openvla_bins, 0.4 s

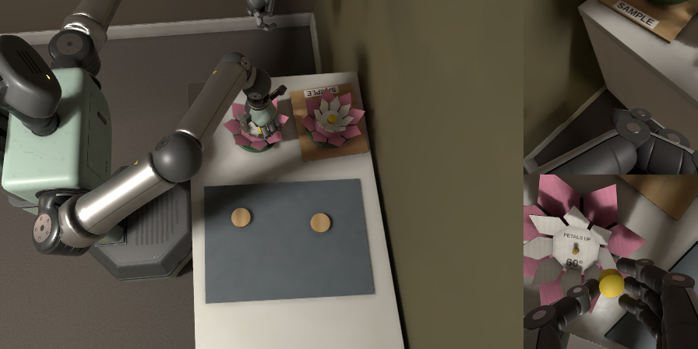R 1 -144 1266, 7 36 93, 71 64 -30, 23, tips 0 -20 144, 23 15 146, 0 21 147, -23 15 146. L 48 -505 1408, 53 58 61, -67 73 -10, 0, tips 0 8 133, 23 39 43, 0 15 56, -23 40 39. Base. Camera 1291, 0 -31 -95

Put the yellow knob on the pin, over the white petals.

115 98 146 130 122 110 17 128 128 128 128 128 128 128 128 128 128 128 128 128 128 128 128 128 128 0 128 128 128 128 128 128 128 128 128 128 128 128 128 128 128
